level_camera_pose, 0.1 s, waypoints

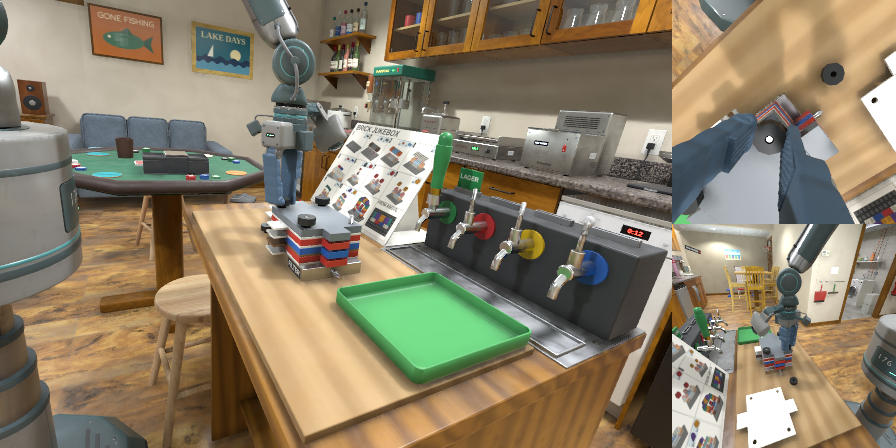R -82 177 695, 1 100 0, 45 -1 89, 28. Camera 295, 3 30 95, 99 -10 0
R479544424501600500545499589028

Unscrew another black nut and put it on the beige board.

R476544424500600500452500588001
